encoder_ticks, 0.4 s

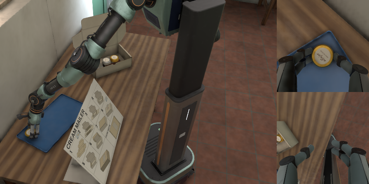R joints -13 3 125 11 -109 122, 345 -217 994, 6 12 -99, -45 -88 -13, 44, tips 0 -31 146, 12 30 146, -12 30 146. L joints -16 49 39 55 -32 139, 169 763 806, 4 36 -93, 99 -11 0, 49, tips 0 33 145, 12 -33 146, -12 -33 147. Torso joints 903. Base. Camera -810 825 1944, 58 -43 -70, -56 -83 5
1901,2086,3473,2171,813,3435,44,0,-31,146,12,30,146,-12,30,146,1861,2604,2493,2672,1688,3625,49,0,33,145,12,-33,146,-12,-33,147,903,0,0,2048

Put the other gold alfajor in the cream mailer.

1901,2087,3473,2172,814,3436,45,0,-31,146,12,31,146,-12,30,146,1781,2644,2590,2672,1672,3710,34,0,20,142,12,-23,144,-12,-22,145,903,0,0,2048
